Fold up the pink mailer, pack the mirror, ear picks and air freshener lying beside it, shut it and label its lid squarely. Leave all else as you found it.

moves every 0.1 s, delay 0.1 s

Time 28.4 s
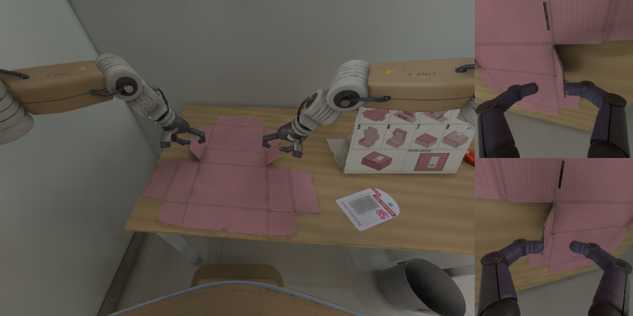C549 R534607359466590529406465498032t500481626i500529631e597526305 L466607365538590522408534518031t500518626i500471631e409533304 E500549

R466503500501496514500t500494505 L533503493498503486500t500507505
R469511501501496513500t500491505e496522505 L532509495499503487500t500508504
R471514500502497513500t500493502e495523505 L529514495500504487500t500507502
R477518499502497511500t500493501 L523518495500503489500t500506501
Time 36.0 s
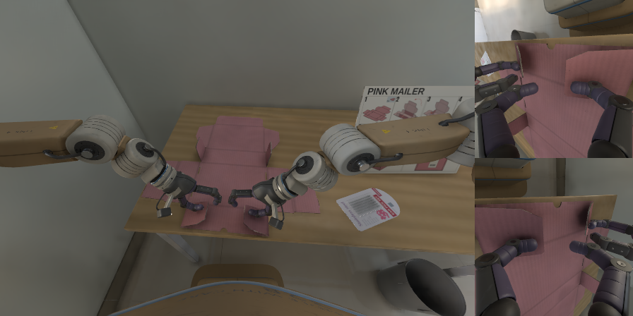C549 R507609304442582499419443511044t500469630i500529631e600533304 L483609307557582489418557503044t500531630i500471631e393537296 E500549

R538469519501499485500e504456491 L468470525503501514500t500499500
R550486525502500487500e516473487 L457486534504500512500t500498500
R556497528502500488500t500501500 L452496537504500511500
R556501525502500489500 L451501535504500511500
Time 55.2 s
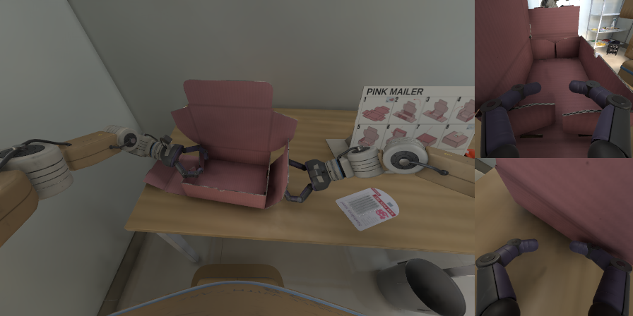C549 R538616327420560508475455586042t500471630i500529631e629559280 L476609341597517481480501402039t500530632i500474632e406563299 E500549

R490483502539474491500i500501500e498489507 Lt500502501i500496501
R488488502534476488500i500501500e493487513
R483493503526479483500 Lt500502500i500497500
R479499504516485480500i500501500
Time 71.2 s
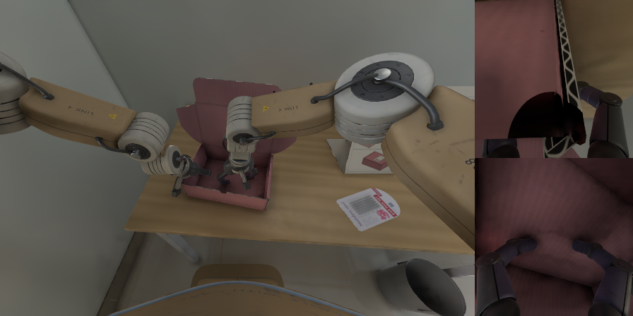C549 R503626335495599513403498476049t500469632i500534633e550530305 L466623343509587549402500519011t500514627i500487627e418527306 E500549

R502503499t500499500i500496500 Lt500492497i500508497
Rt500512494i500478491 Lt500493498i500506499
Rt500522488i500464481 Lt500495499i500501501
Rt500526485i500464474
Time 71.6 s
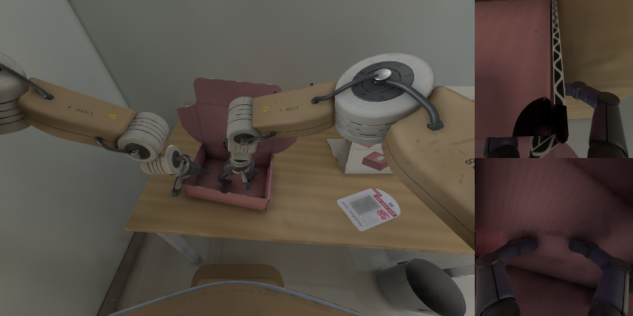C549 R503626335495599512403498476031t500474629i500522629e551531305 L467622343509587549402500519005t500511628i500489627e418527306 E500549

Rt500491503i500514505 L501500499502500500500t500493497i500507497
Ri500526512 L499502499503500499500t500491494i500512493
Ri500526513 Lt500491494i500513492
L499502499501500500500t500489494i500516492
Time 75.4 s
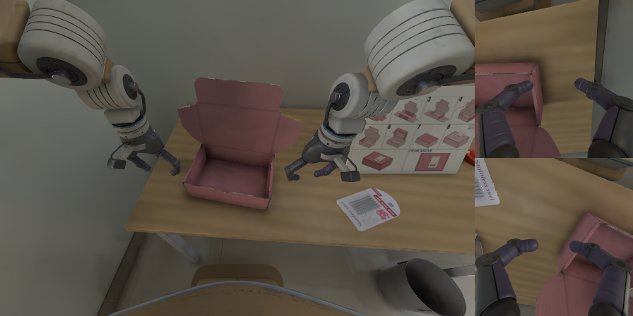C549 R554590314498600503402499480043t500470630i500529631e606502291 L447591317500600501402500518060t500538638i500462639e400503289 E500549

R531496486497501498500 L480493473e480495482
Le495498495
hold
hold
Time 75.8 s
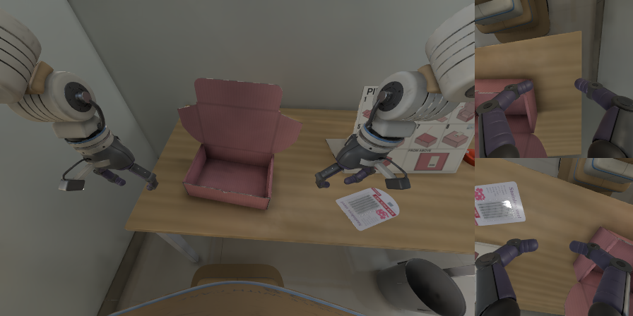C549 R565589310500600500402500481043t500470630i500529631e612503288 L440589308500600500401500516060t500538638i500462639e394502285 E500549

L500499498
hold
hold
R500498499 L500499498
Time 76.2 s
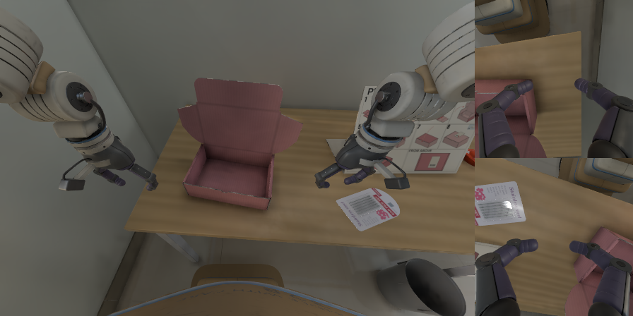C549 R565589309500600500402500481043t500470630i500529631e611502288 L440589308500600500401500516060t500538638i500462639e394502284 E500549

hold
hold
hold
B500498500
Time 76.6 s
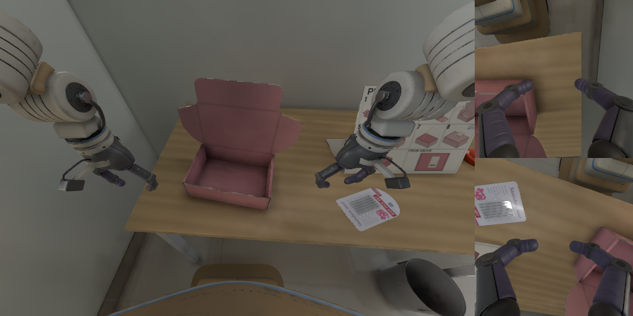C549 R565589309500600500402500481043t500470630i500529631e611502287 L440589308500600500401500516060t500538638i500462639e394502284 E500549

B500491500
B499480500
B499470500
B499461499
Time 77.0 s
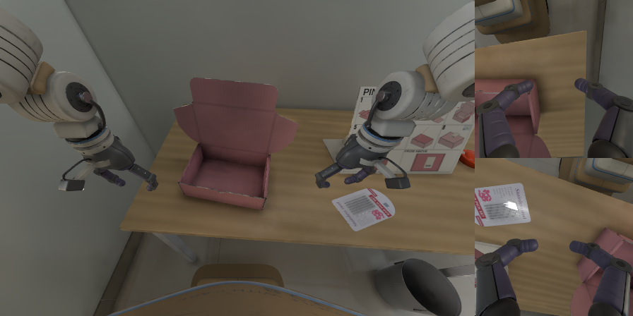C549 R566589309501600500402501481043t500470630i500529631e611502287 L441589308501600500401501516060t500538638i500462639e394502284 E500549

B499453499
B498445500
B498441500
B498436499
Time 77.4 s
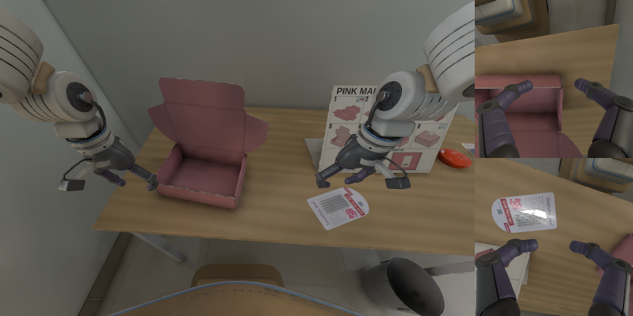C549 R565589309500600500402500481043t500470630i500529631e612502287 L440589308500600500401500516060t500538638i500462639e395502284 E500549

B498435499
B498432499
B498434499
B498438499
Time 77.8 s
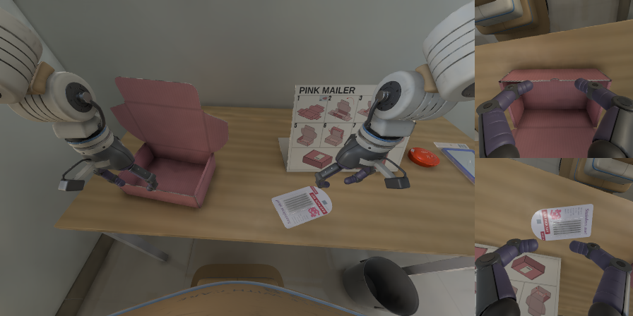C549 R565589309500600500402500481043t500470630i500529631e608502288 L440589308500600500401500516060t500538638i500462639e390502284 E500549

B498442499
B499447500
B499455500
B499462500
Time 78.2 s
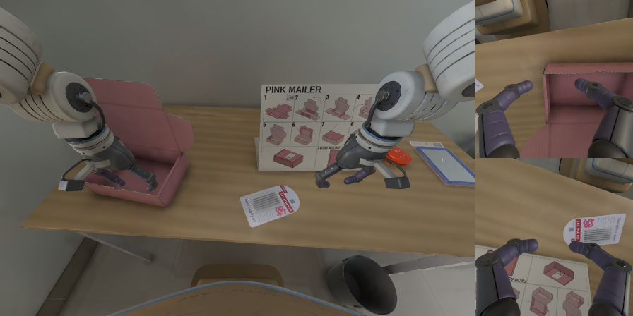C549 R565589309500600500402500481043t500470630i500529631e608502288 L440589308500600500401500516060t500538638i500462639e391502284 E500549

B499472499
B499482499
B500492500
B500492502
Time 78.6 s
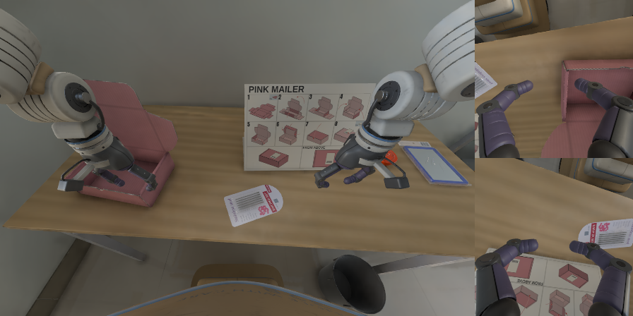C549 R564589309500600500402500481043t500470630i500529631e610502288 L439589308500600500401500516060t500538638i500462639e392502284 E500549

B499481504
B499467506
B499454509
B498446510
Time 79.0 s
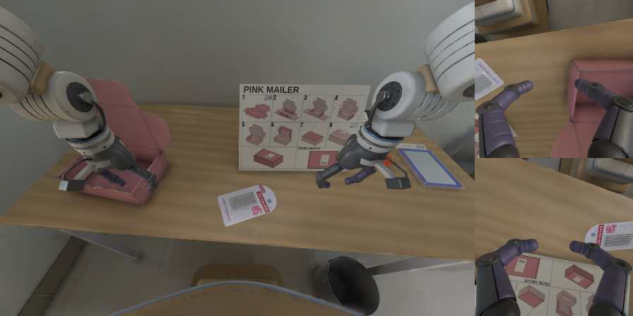C549 R566589309500600500402500482043t500470630i500529631e613503287 L441589308500600500401500516060t500538638i500462639e396502285 E500549

B498443511
B499444511
B499449510
B498457508
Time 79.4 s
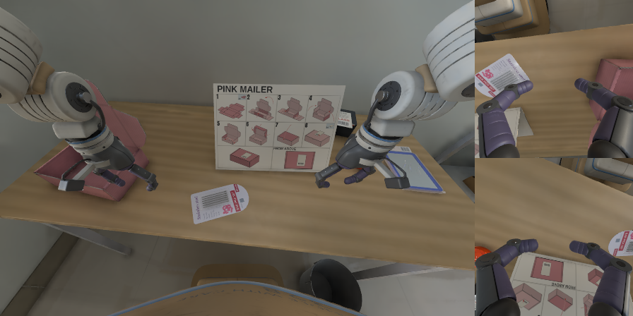C549 R565589310500600500402500481043t500470630i500529631e611502288 L440589308500600500401500516060t500538638i500462639e394502284 E500549

B499470505
B499483503
hold
hold
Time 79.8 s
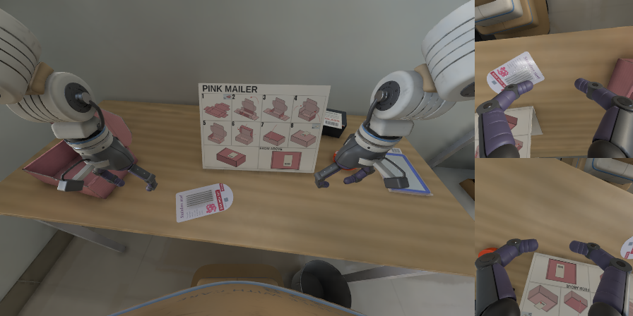C549 R564589309500600500402500481043t500470630i500529631e609502288 L439589308500600500401500516060t500538638i500462639e392502284 E500549

hold
hold
hold
hold
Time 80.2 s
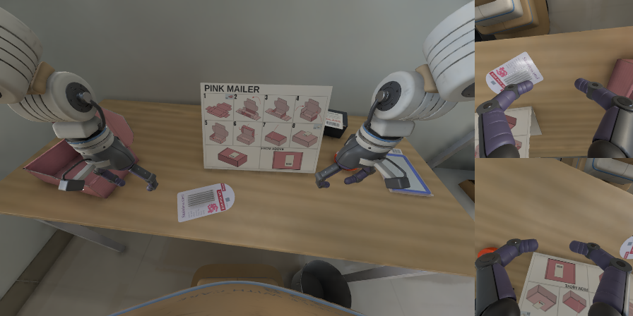C549 R565589309500600500402500481043t500470630i500529631e611502287 L440589308500600500401500516060t500538638i500462639e394502284 E500549

hold
hold
Rt500496502i500504502
Rt500478509i500522510
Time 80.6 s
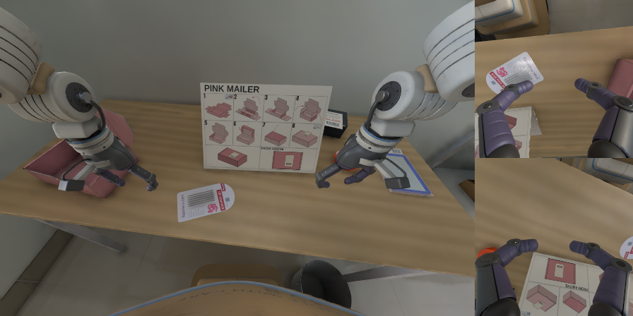C549 R565589309500600500402500481043t500470630i500529631e612502287 L440589308500600500401500516060t500538638i500462639e394502284 E500549

Rt500454507i500550509
Rt500438495i500559499
Rt500450487i500549489
Ri500529487
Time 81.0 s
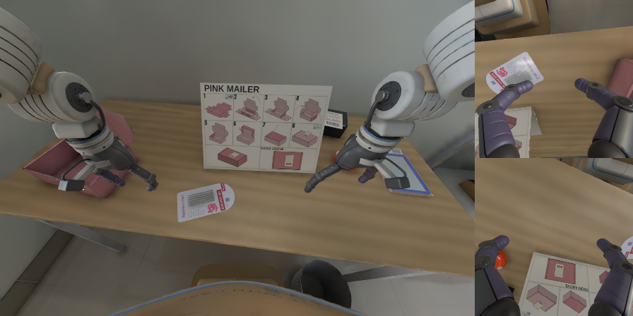C549 R565589309500600500402500481126t500415636i500582640e611502287 L440589308500600500401500516060t500538638i500462639e394502284 E500549

hold
hold
R503500503t500501501i500499500
R516503522503502500500t500512510i500487508
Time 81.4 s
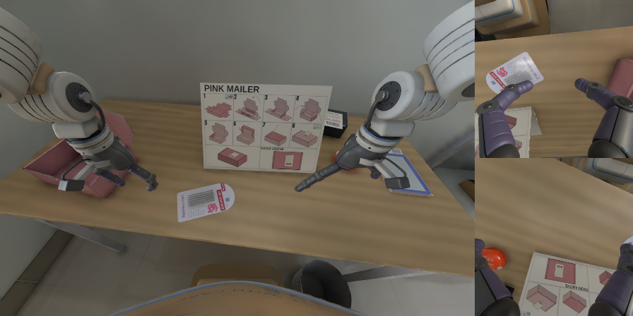C549 R566589310500600500402500481126t500399627i500601629e612503288 L440589308500600500401500516060t500538638i500462639e394502284 E500549

R531506543506504500500
R541508551507505500500t500512510i500487508
R546509549508506500500t500503502i500495502
R552509540510507500500t500519509i500471511e517512492
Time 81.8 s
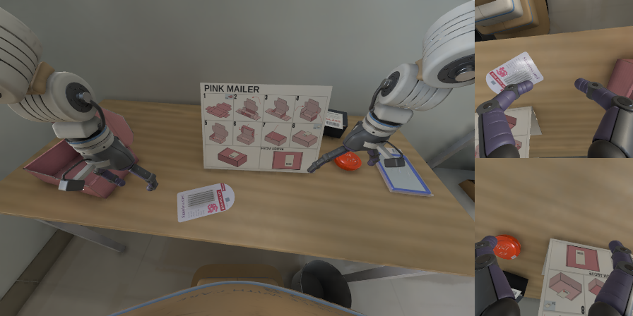C549 R579592328500600507401501487126t500411637i500588638e615507287 L440589308500600500401500516060t500538638i500462639e394502284 E500549

R559509531511507499500t500506503i500492504
R563508522510507499500t500521508i500469509
R566509516510507499500t500496499i500509498
R567508512511507499500t500492497i500513496e528524477
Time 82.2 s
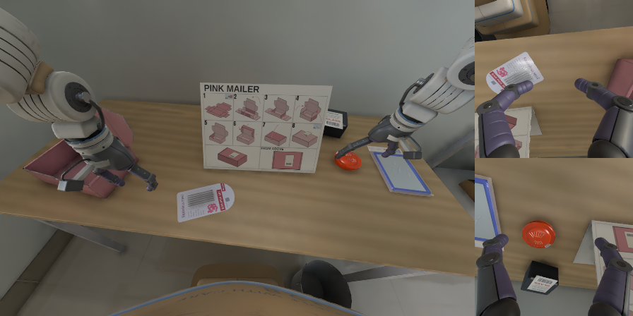C549 R604597342501598520400501498122t500427644i500566646e625513282 L440589307500600500401500516060t500538638i500462639e394502284 E500549

R567507510510507500500e527528475
R567506506509507500500
R569506503509507499500i500503498
R569505501509507499500
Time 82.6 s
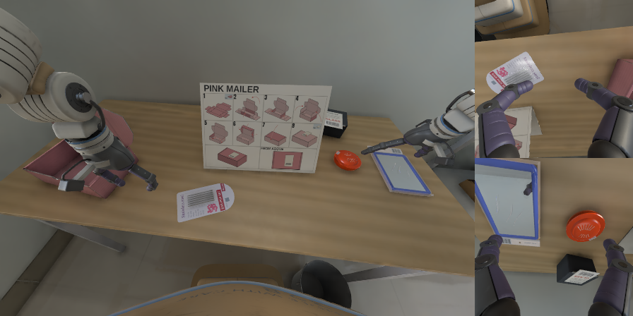C549 R633601346503594533400500508126t500415640i500583641e636523272 L440589308500600500401500516060t500538638i500462639e394502284 E500549

R564504499509506499500
R540501499506504499500
hold
R500497500
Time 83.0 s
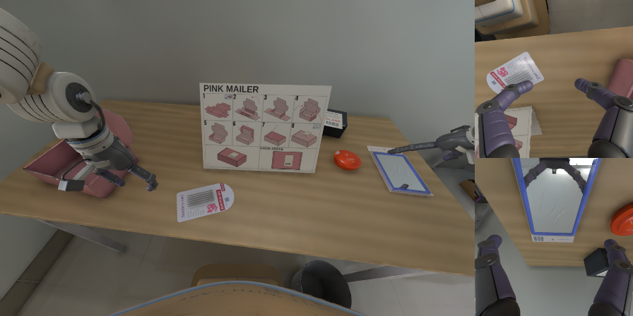C549 R655603347505591541401499515126t500415640i500584640e640529266 L440589308500600500401500516060t500538638i500462639e393502284 E500549

hold
R499501499
R499518499
R499534499500499500500
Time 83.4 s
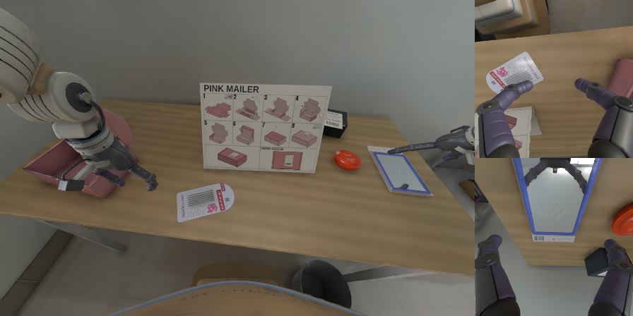C549 R655604347506591542401500515126t500415640i500584640e640529265 L440589308500600500401500516060t500538638i500462639e394502284 E500549

R499536499
R499531499501499499500
R499524498
R499517498
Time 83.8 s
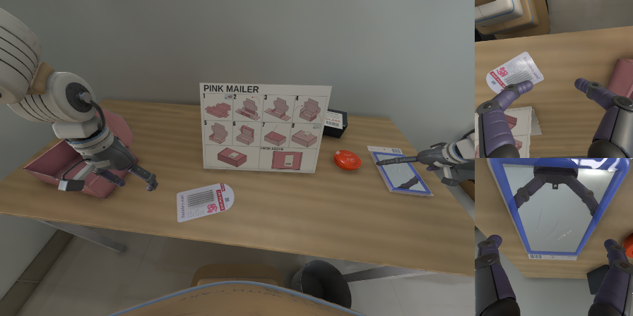C549 R655621347506591542401500513126t500415640i500584640e640536267 L440589308500600500401500516060t500538638i500462639e393502284 E500549

R499509498e499509503
hold
hold
hold
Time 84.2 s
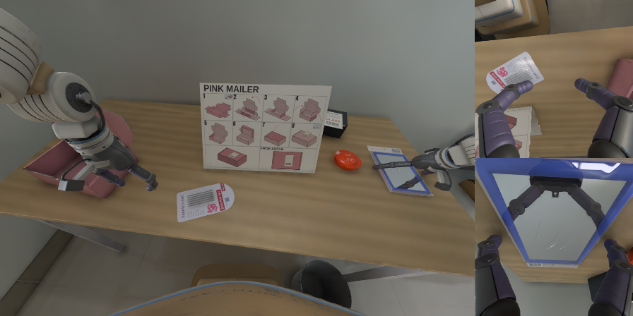C549 R655624347506591542401500514126t500415640i500584640e640538268 L440589308500600500401500516060t500538638i500462639e393502284 E500549

hold
hold
R498497500
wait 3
Rt500507504i500495503
hold
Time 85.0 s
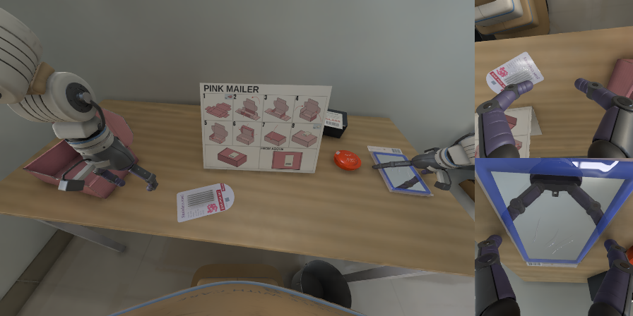C549 R655623347506591542401500513126t500415640i500584640e640538268 L440589308500600500401500516060t500538638i500462639e394502284 E500549

hold
Ri500496503
Rt500501501i500496502
Rt500497498i500496502
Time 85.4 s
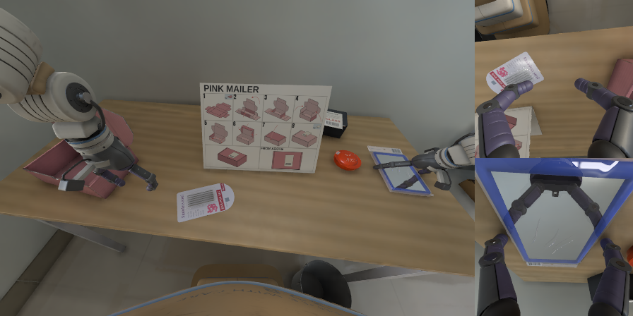C549 R655623347506591542401500513126t500422644i500579644e640538268 L440589308500600500401500516060t500538638i500462639e394502284 E500549

Ri500495502
Rt500497498
hold
Ri500493501
hold
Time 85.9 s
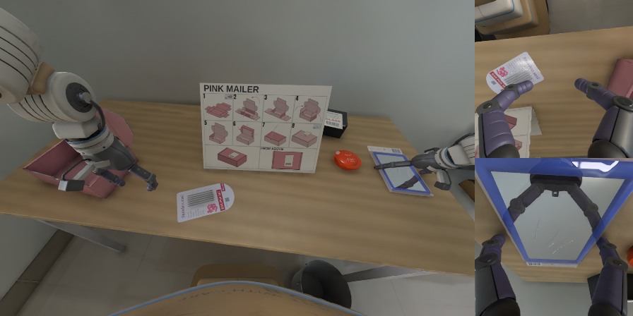C549 R655623347506591542401500513126t500419642i500571646e640538268 L440589308500600500401500516060t500538638i500462639e394502284 E500549

hold
Rt500502502i500499500
R499498499500500500500t500510505i500492502
Rt500518507i500481503
Rt500522507i500470503
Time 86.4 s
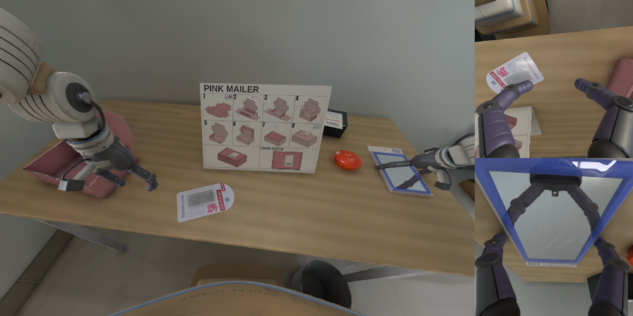C549 R655623347506591542401500513126t500422644i500569647e640538268 L440589308500600500401500516060t500538638i500462639e394502284 E500549

Rt500518505i500471503
Rt500518504i500471502
R500498499
R499495499
R499482499
